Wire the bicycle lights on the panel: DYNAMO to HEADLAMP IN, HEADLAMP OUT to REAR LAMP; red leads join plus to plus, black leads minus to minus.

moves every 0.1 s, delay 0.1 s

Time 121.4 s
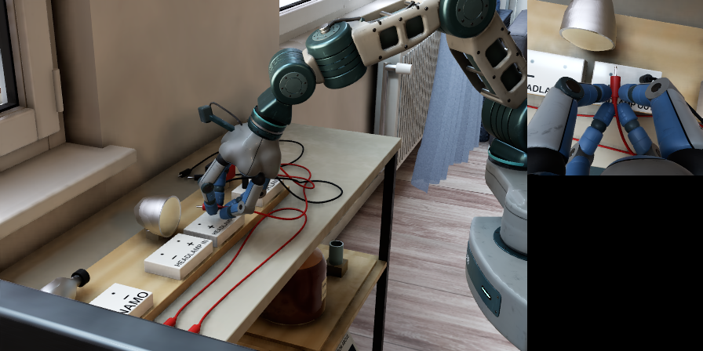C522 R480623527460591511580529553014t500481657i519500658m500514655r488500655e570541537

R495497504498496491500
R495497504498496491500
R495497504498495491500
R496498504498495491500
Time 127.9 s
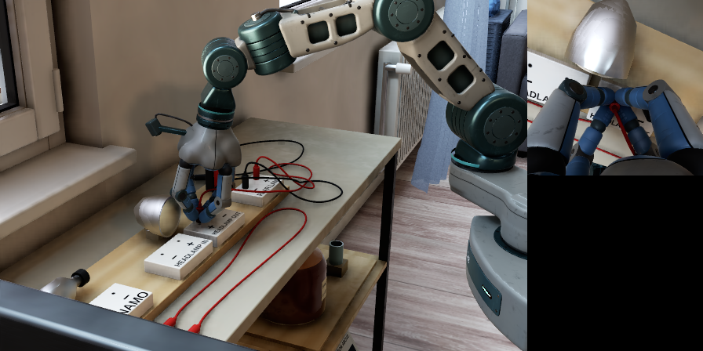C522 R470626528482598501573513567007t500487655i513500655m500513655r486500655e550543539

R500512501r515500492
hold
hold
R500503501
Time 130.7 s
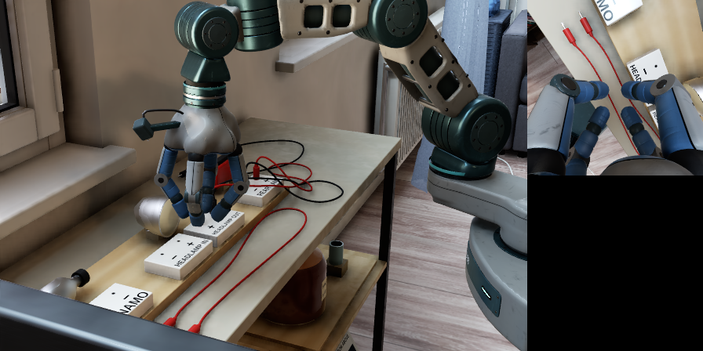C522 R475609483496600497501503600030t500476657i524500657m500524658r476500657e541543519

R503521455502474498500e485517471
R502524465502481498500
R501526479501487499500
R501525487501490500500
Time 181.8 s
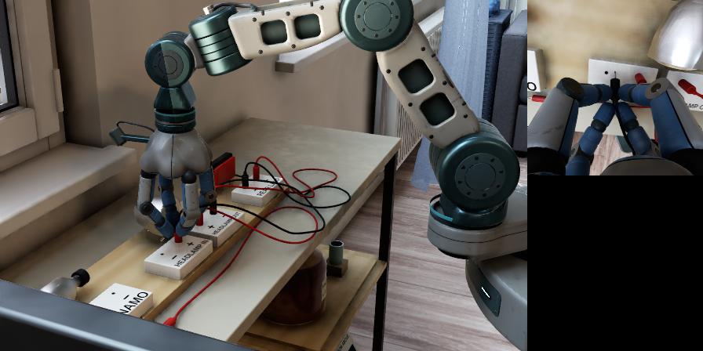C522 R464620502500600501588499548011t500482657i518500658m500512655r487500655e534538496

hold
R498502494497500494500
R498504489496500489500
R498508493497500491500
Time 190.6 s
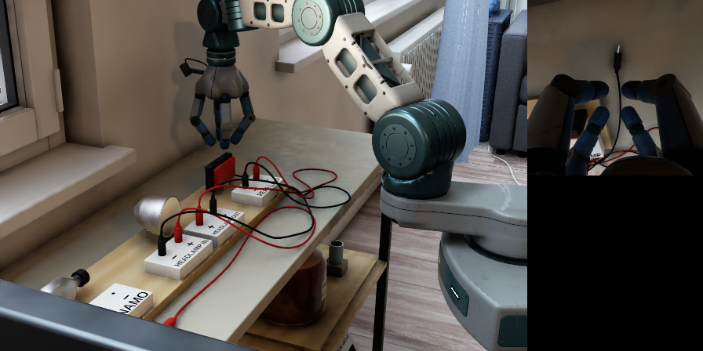C522 R476621610500600500598500519029t500476658i524500657m500524657r476500658e525548557

hold
hold
hold
R497516506
R495531511500499500500
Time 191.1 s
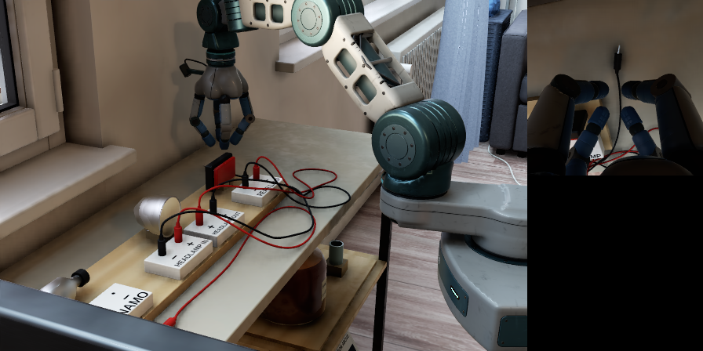C522 R475623611500600500598500519029t500476658i524500657m500524657r476500658e524550558

R495535510
R497528503
R498520500
R499514500
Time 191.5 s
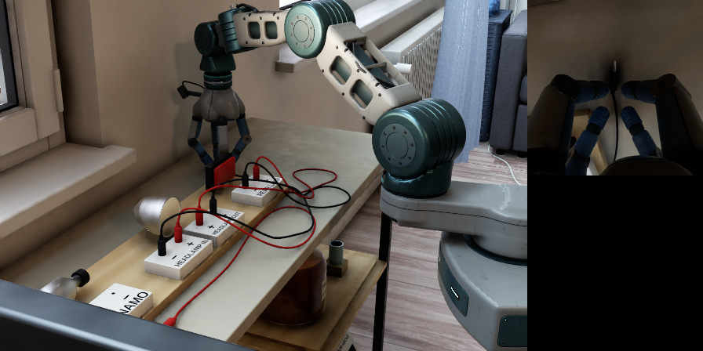C522 R474636613500600500598500520029t500476658i524500657m500524657r476500658e521555562

R500510500
R500508500
R500505500
Rt500499500
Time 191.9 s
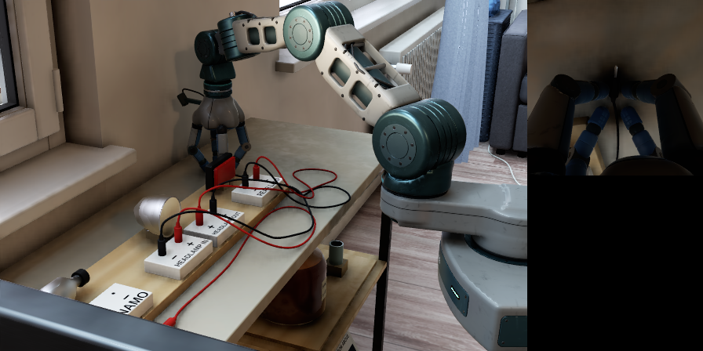C522 R474638613500600500598500520029t500476657i524500657m500524657r476500657e521556562

Rt500505500i495500500m500496500r505500500
hold
Rm500496500
R501505500t500504500i495500500m500496500r505500500
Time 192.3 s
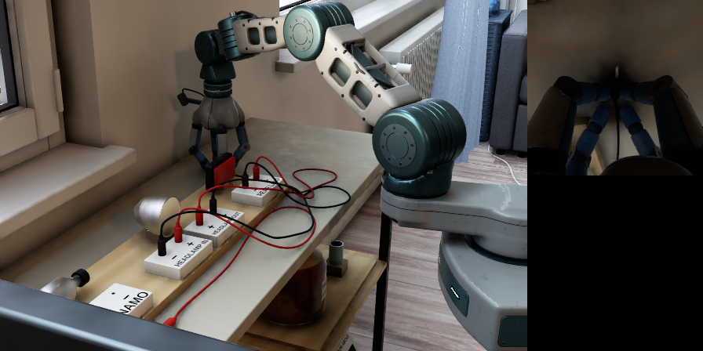C522 R474638613500600500598500520022t500480658i521500657m500521657r479500657e521556562

Rt500500499i501500500m500496500r504500500
Rt500503499i495500498m500497499r503500499
Rt500504497i493500496m500495497r504500497
Rt500505498i493500497m500497498r502500498
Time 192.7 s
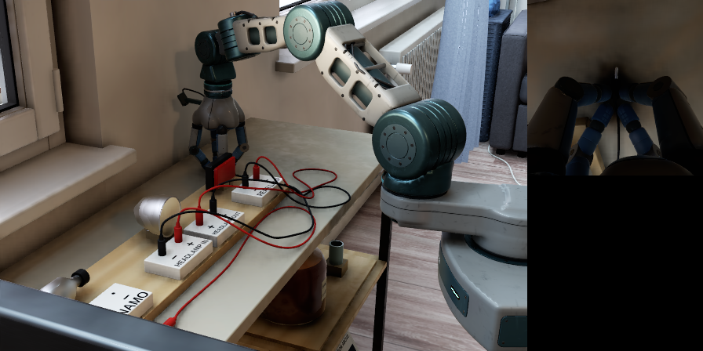C522 R474638613499600501598500520016t500482657i520500657m500517656r484500656e521556562

Rm500497498r503500498
hold
hold
R501498499
R501491499
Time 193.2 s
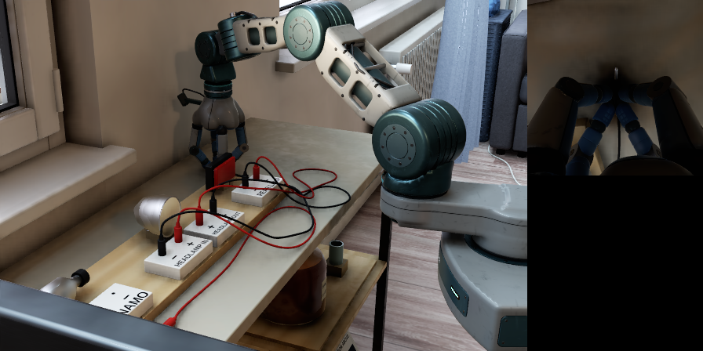C522 R474638613500600500598500520013t500482656i519500657m500514655r486500654e521556562

R501481501
R502475502
R506472503500497500500
R511470503500492500500
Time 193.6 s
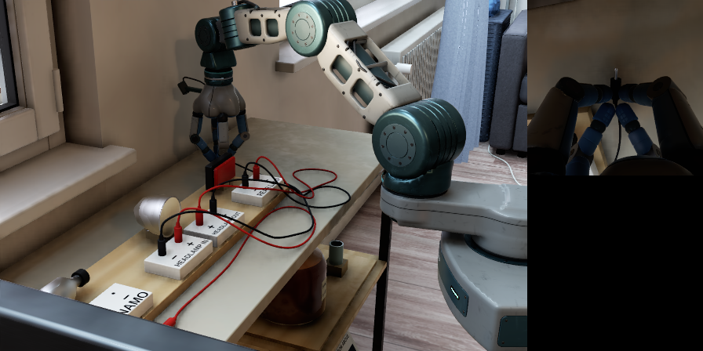C522 R475629614500600500598500521013t500482657i519500657m500514655r487500654e523552561

R519465501499486500500
R526462498499481500500
R534462494500476500500
R540465490500472499500
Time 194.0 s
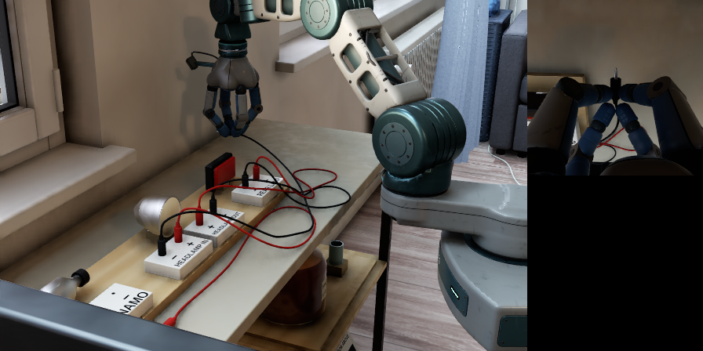C522 R485614613499600500589501546013t500482657i519500657m500514654r487500654e531543557

R544471486500470499500
R546478483499468499500
R545483480499466499500
R542487479500465499500
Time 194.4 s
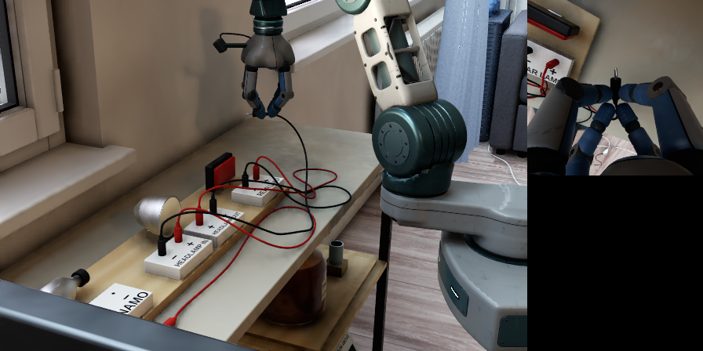C522 R504603607499600500558500581013t500482657i519500657m500514654r487500654e544532546

R539490475500465499500
R536493469499466499500
R530499461499466499500
R524504455499467499500
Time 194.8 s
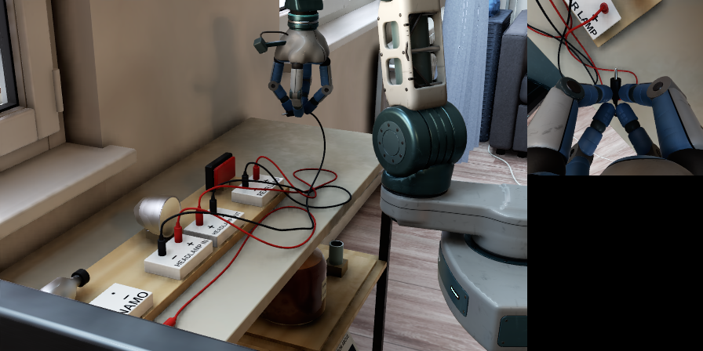C522 R519601594499600500512500599013t500482657i519500657m500514654r487500654e554526531

R515509449500470499500
R506512447500475499500
R498513445499483499500
R492513446499491499500
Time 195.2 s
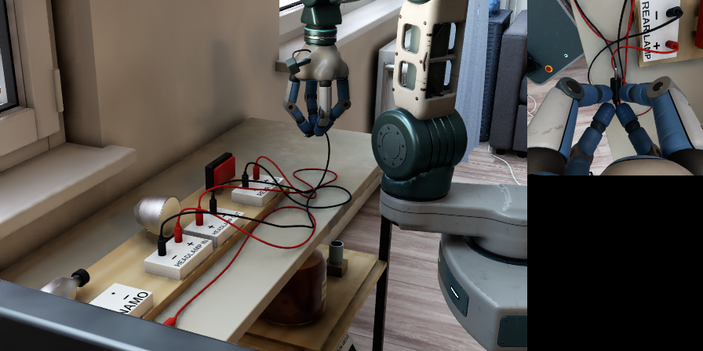C522 R523605572499600501476499597013t500482657i519500657m500514654r487500654e561525512

R487514447499495499500
R482515447499497499500
R479514449499498500500
R476513450500498500500
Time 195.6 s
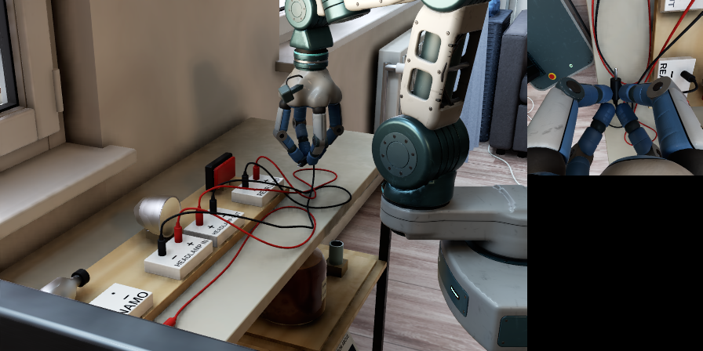C522 R515611550500600500471500596013t500482657i519500657m500514654r487500654e565525501

R475511450
R474509449
R475507449499500501500
R475505449
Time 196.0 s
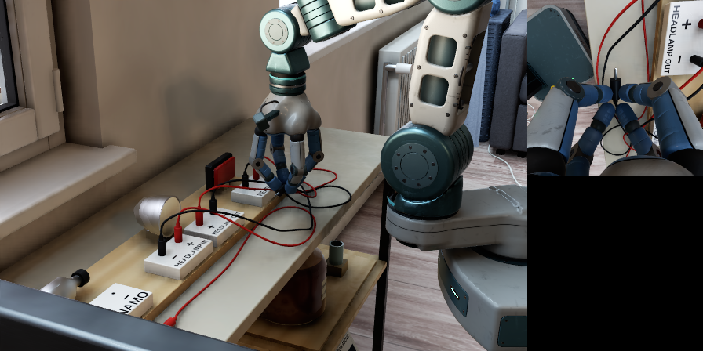C522 R505615528501600501470500595013t500482657i519500657m500514654r487500654e564525497

R476503449
R476503448
R475503448
R475503449
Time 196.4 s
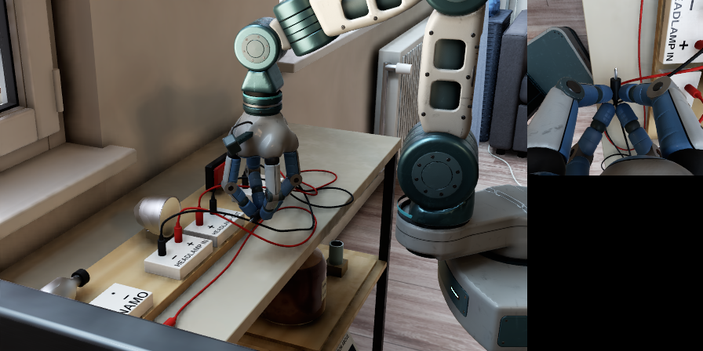C522 R494617506500600500470500595013t500482657i519500657m500514654r487500654e560525492

R475504449
R475505449
R475506449499502501500
R474506450499504501500
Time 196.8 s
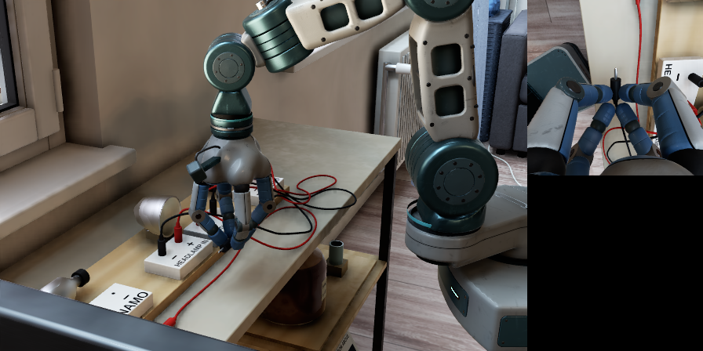C522 R484619484500600500471500596013t500482657i519500657m500514654r487500654e550526487

R475507453500506500500
R476508456500507500500
R479507463499507501500
R483505470499505501500
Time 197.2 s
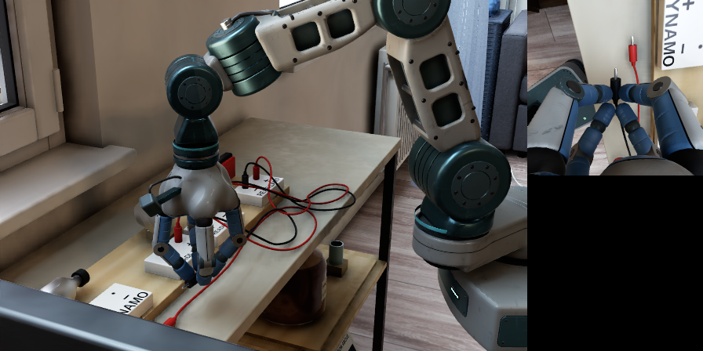C522 R474622465501600500480500598013t500482657i519500657m500514654r487500654e539531479

R490503483499503501500
R496501494
hold
hold
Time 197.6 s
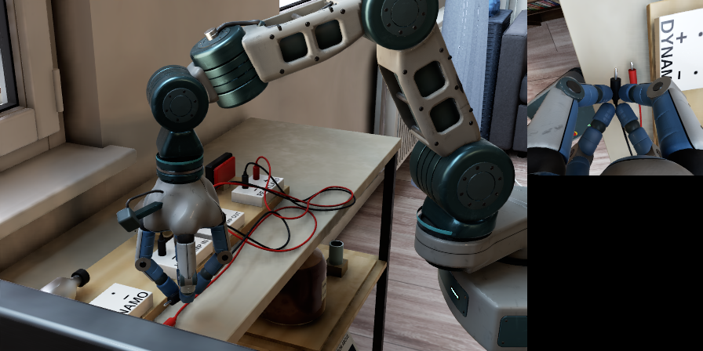C522 R471623461500600500483500598013t500482657i519500657m500514654r487500654e536532477

hold
hold
R500500501
R500500501
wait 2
R494501489500505500500
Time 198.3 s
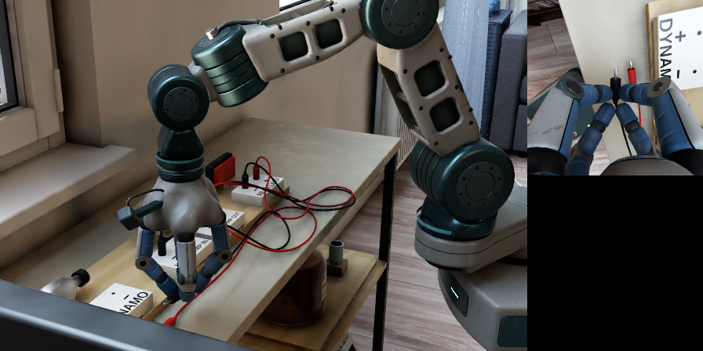C522 R471623461500600500483500598013t500482657i519500657m500514654r487500654e537532477

R488502477500510500500
R483503466501516500500
R479503462500522500500
R479504465500527500500
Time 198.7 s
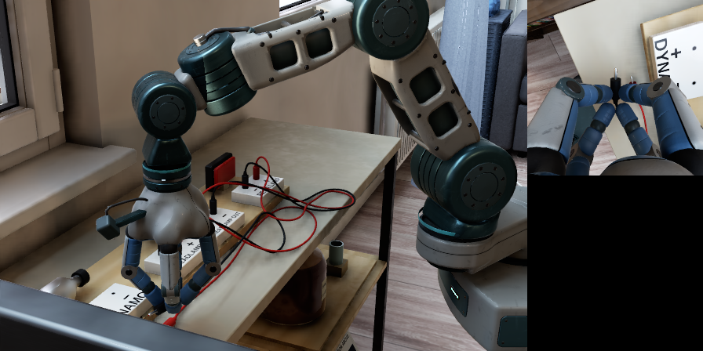C522 R465623451500600500500500600013t500482656i519500657m500514654r487500654e529538470

R480504473500529501500
R486502485500525501500
R492500495499519501500
R495500505499520501500
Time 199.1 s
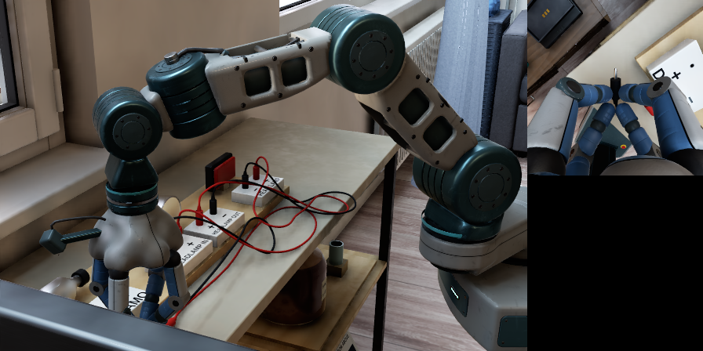C522 R458625441501600501538499593013t500482656i519500657m500514654r487500654e524544466

R495499512500525501500
R496500519500529500500
R497500524500531500500
R498500529500529500500
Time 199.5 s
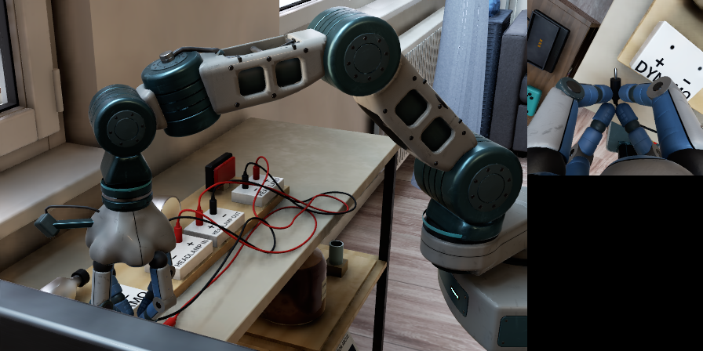C522 R456625447500600500569500572013t500482656i519500657m500514654r487500654e524544469

R499500530500526500500
R498502528500521500500
R497502524500516500500
R497503520500511500500
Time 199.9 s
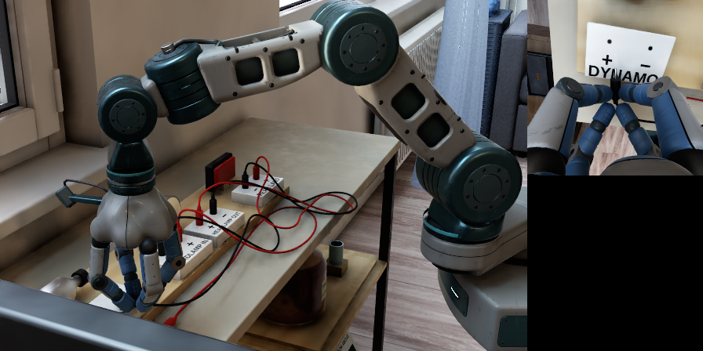C522 R456625459500600500590500543013t500482656i519500657m500514654r487500654e524542474

R498503516500508500500
R499502509
R500501503501501500500
hold
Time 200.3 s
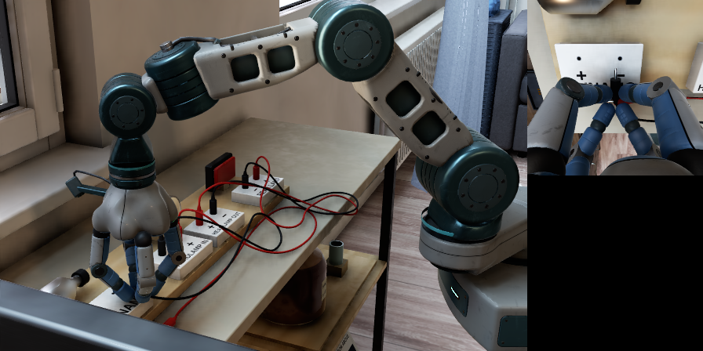C522 R455626464500600500594500534013t500482656i519500657m500514654r487500654e524542476

hold
hold
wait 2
R500500499
hold
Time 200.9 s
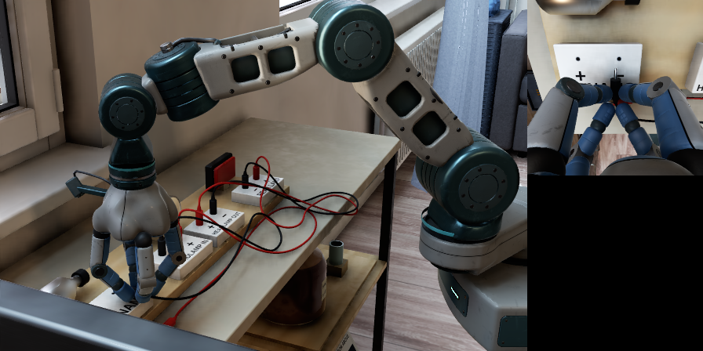C522 R455626464500600500594500534013t500482656i519500657m500514654r487500654e524542475

hold
hold
R501502500t500503499
R502504500i495500499m500501501r499500501
R501505500t500501500i496500499m500502501r498500501
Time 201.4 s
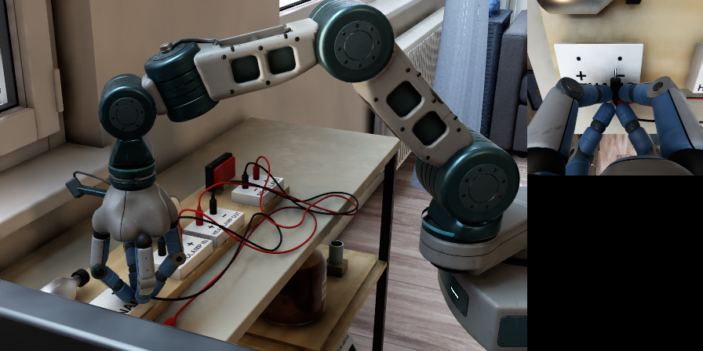C522 R455627464500600500594500535013t500482657i519500657m500514654r487500654e524542475

R500503500t500499500i499500500m500504502r495500502
R500502500t500498501i501500500m500505503r494500503
R500501500r495500502
R500503500t500499500m500503501
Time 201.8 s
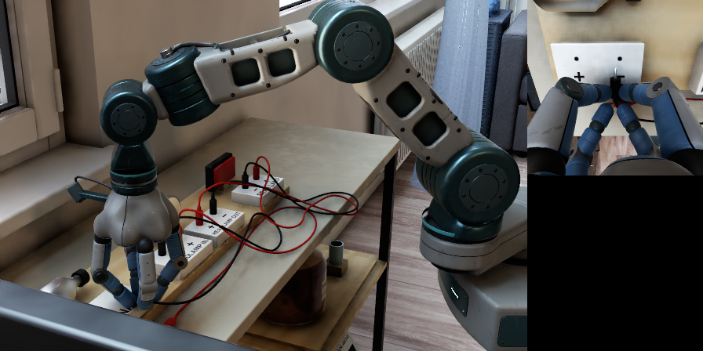C522 R455628464500600500594500535018t500481657i520500658m500518657r482500657e524542475

R500505500500501501500t500499500
R501506499503501507500
R502507498506500513500e524491483
R503507498508499516500t500498501
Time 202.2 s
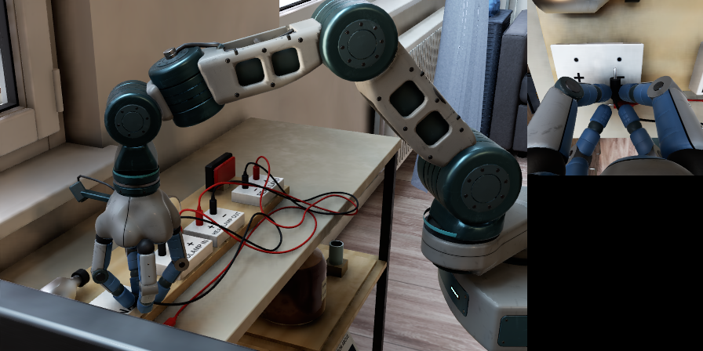C522 R455629464493600503594506534020t500481657i520500657m500520657r480500657e529540472

R503507499508500517500
R502507499508500517500t500497501i500500501
R502508499509500517500
R501508500509500516500t500498501
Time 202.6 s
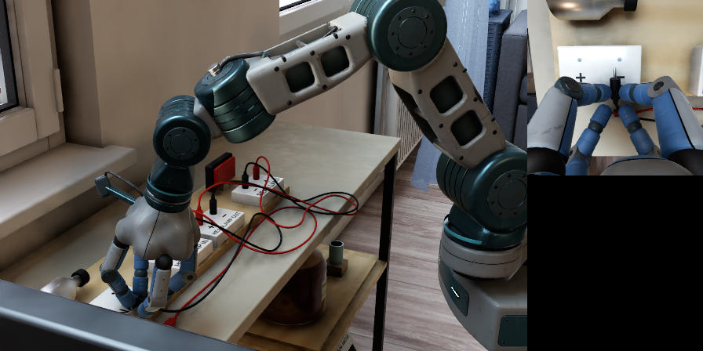C522 R456630464468594514590525536021t500480657i520500657m500520657r480500657e540536465

R501508500508500516500t500499501i501500502m500501501
R500508500508500517500
R501507500508500517500
R501507501508500517500t500501500
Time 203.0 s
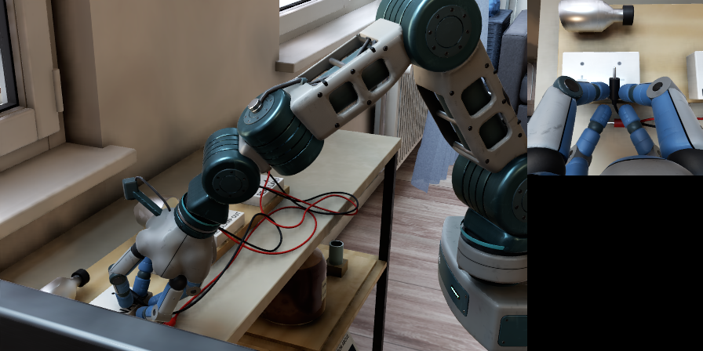C522 R456631463446580525581542540023t500478658i520500658m500520658r480500657e547536459

R500507501508500515500t500502499i501500501
R500505500505500509500
Rt500502499
R499502502500500501500t500502499
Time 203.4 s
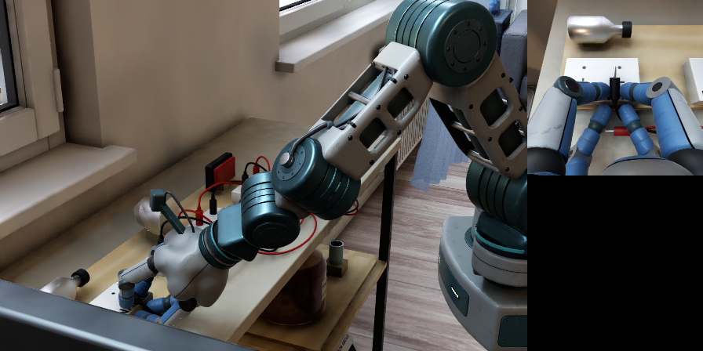C522 R456632463433567531573552544023t500479658i521500659m500520658r480500657e547539454

Ri499500499
hold
Rt500502500
R500501501i498500499
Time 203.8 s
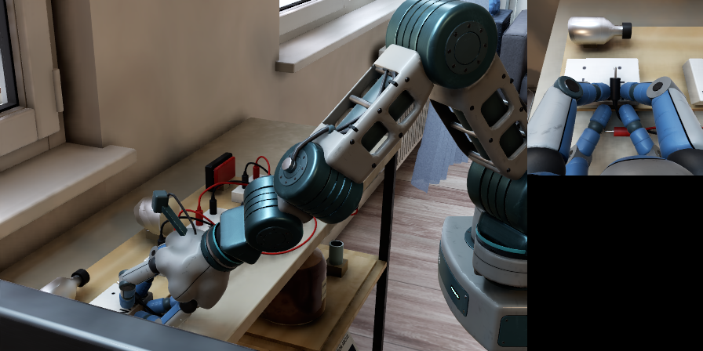C522 R456632464432567531572553544022t500479658i521500658m500520658r480500657e547539454

R501500500t500501500m500495500r505500500
R502500500t500504498i493500497m500494497r505500498
R502499500t500506497i490500496m500491496r507500497
Rr505500497
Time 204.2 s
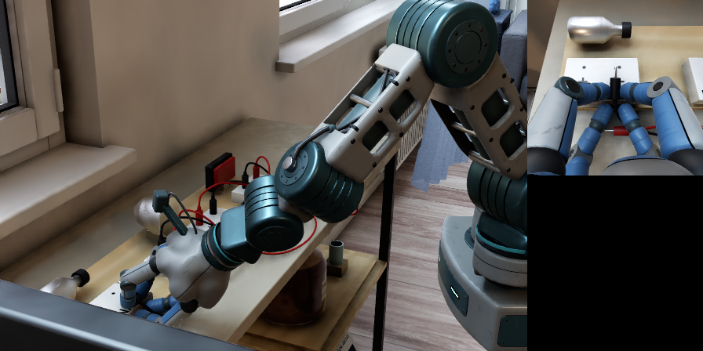C522 R456632464432567531572553544018t500480658i520500658m500516657r484500657e548538454

R501500500i493500498m500497499r503500499
Rt500504499i495500498m500499500r500500501
R500500500
hold
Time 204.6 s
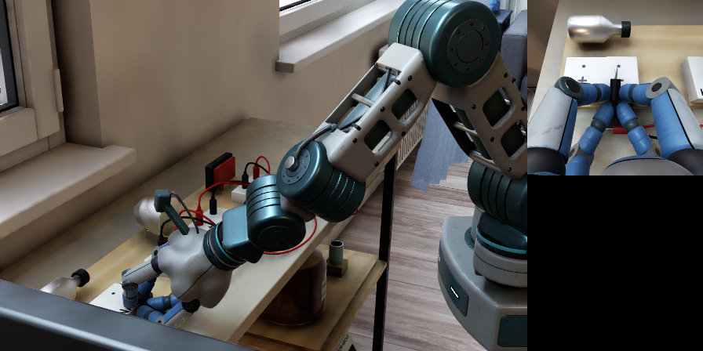C522 R456632463432567531573553544015t500480658i519500658m500514656r486500656e548538454

R500497500i494500498
R501493500500500499500
R500490500498498496500
R499490501497497493500
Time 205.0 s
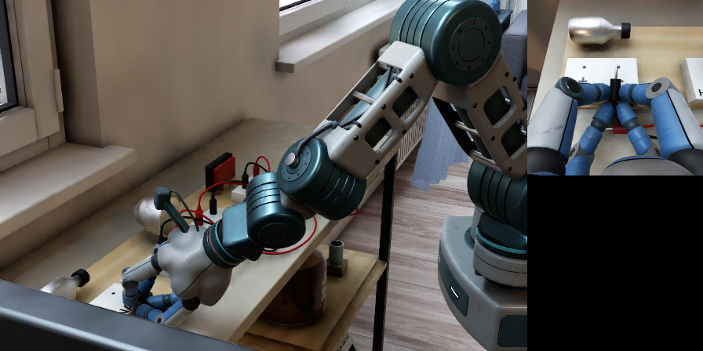C522 R457630463433568531573552544015t500480658i519500658m500514656r486500656e549537455

R498490502496496492500
R498490501496496491500
R497492502496496491500
R496495503496496491500
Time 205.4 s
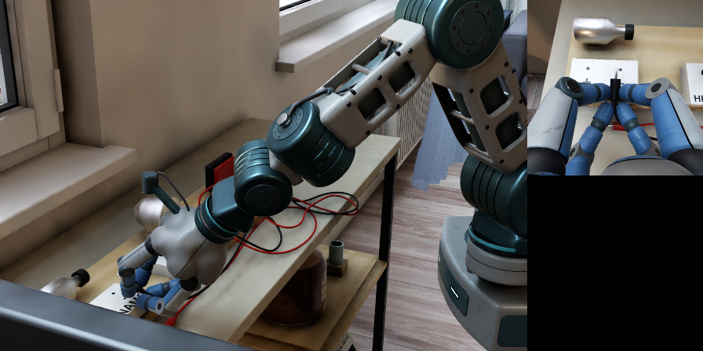C522 R456626464440577524576545546015t500480658i519500658m500514656r486500656e550533461

R496496503497496491500
R496495502497496491500
R496496502497495491500
R496497503497495491500
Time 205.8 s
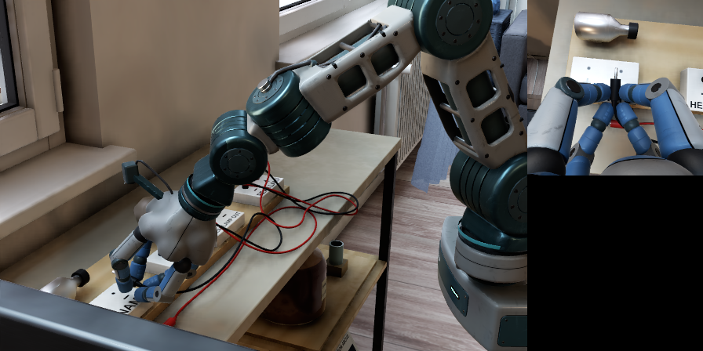C522 R455624464450585517579537549015t500480658i519500658m500514656r486500656e547532466

R496497503497496491500
R496496503497496491500
R495496503497496491500
R495497503497496490500
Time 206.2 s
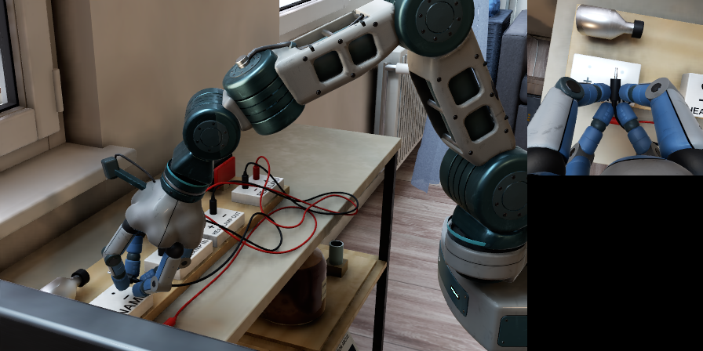C522 R453623465460591510580529553015t500480658i519500658m500514656r486500656e543533469

R495497503498496490500
R495497503498496491500
R496497503498496491500
R496498503498496491500
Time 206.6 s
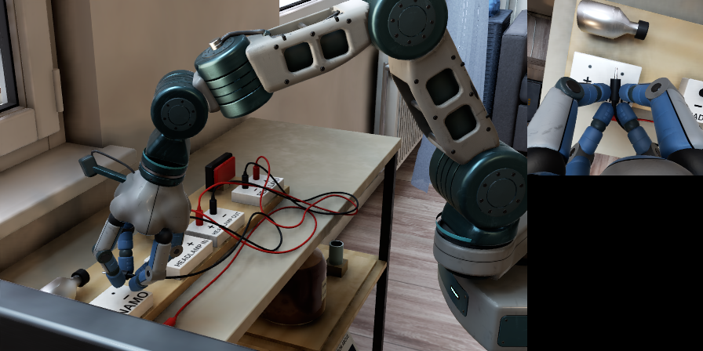C522 R452622466473596506580519557015t500480658i519500658m500514656r486500656e536535473

R496498502498496491500
R496498501498495490500
R496498502498496490500
R497498502499496491500
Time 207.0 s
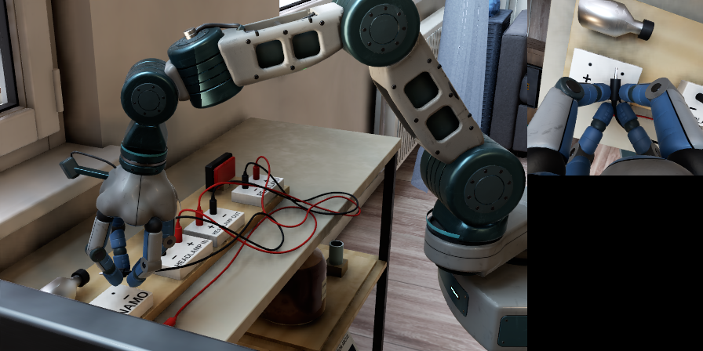C522 R451621467487599502578509562015t500480658i519500658m500514656r486500656e528539476

R498498501499496491500
R497498500499496491500
R498500501499497494500
hold
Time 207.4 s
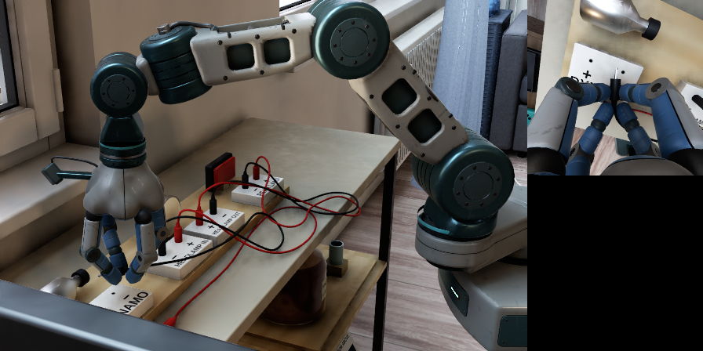C522 R450620467499600500575500566015t500480658i519500658m500514656r486500656e520543478

hold
hold
hold
R500499500
hold
